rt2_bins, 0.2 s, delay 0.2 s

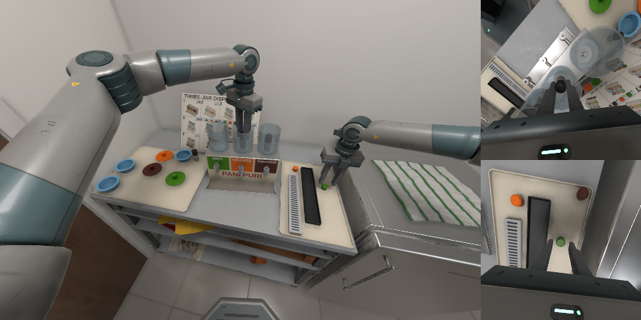R 599 -356 50, 0 0 -100, -16 -99 0, 41. L 677 10 225, 0 0 -100, 69 73 0, 25. Base. Head 2 42. Camera 139 1 582, 74 3 -67, 4 -100 0

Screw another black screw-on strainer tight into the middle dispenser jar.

0 128 128 128 128 128 128 174 128 128 128 126 128 43 218 128 128 128 128 128
